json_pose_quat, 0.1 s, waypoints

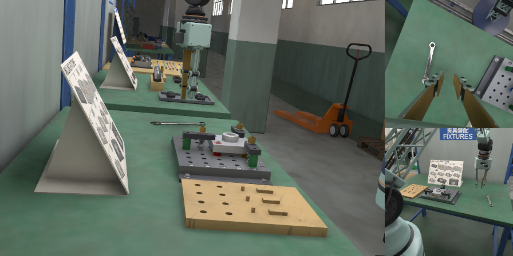R 783 -253 126, -1 2 -100, -31 95 2, 34. Camera 944 1317 351, -12 -97 -22, -99 10 10
{"arm": {"position": [0.783, -0.253, 0.126], "rotation": [0.004, 0.157, -0.988, -0.009], "gripper": 0.034}}

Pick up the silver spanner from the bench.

{"arm": {"position": [0.792, -0.281, 0.118], "rotation": [0.001, 0.183, -0.983, 0.000]}}
